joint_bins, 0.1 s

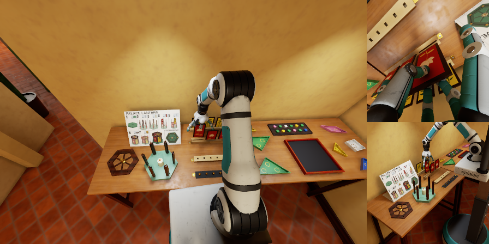R joints 3 43 98 0 39 1, 616 -24 1034, 0 0 -100, 100 -7 0, 1, tips 0 -7 145, 90 -29 145, 6 7 147, -6 7 148, -90 -29 145. Torso joints 874. Base. Camera 20 177 1816, 64 -8 -76, -13 -99 0

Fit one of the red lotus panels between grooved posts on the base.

126 124 132 128 128 130 13 128 128 128 128 128 128 128 128 128 128 128 128 128 128 128 128 128 128 128
